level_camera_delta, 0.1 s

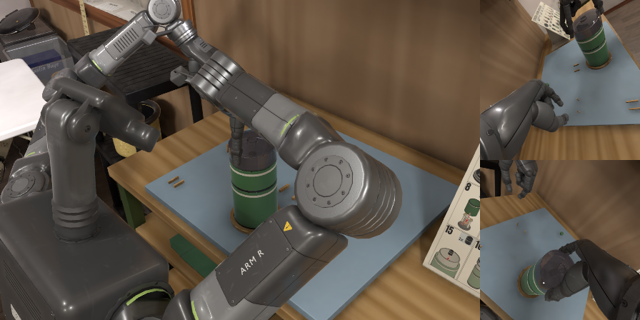R -10 538 787, -1 100 2, 55 -1 83, 89, tips 14 -5 125, 24 100 126, 6 97 126, -10 43 56, -22 42 51. L -106 559 1042, 0 100 0, -90 0 43, 9, tips 15 -30 124, 15 -64 126, 6 -43 74, -10 -40 66, -21 -39 59. Base. Camera 745, -4 59 81, 100 6 0

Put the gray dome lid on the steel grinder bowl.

R500505499499500500485t501536501i498483503m501479498r500499501l500500500 L500500500500500500501t501500500i500500500m500500500r500500500l500500500 B500500500
